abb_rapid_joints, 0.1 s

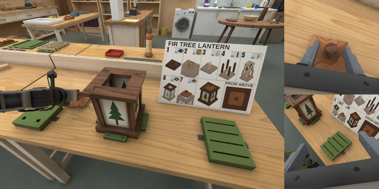R joints 12 68 48 107 -63 105 -22, 329 -388 350, 51 64 -57, 78 -62 0, 110. L joints 93 69 -120 102 -161 32 86, 567 377 53, 82 4 -57, 5 -100 0, 50. Torso joints 405. Base. Camera 125 9 439, 77 8 -64, 10 -100 0
T_ROB_R: MoveAbsJ [12.3,68.2,47.7,107.0,-62.8,105.3,-22.2], vmax, fine, tool0;
T_ROB_R: g_MoveTo 110.0;
T_ROB_L: MoveAbsJ [92.6,69.0,-119.7,101.9,-161.5,32.5,86.0], vmax, fine, tool0;
T_ROB_L: g_MoveTo 50.4;
Set_torso [405.3];
Set_base [0.0,0.0,0.0];

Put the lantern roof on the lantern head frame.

T_ROB_L: MoveAbsJ [92.6,69.1,-119.6,102.0,-161.3,32.5,85.8], vmax, fine, tool0;
T_ROB_L: g_MoveTo 10.4;
Set_base [-0.1,0.0,0.0];
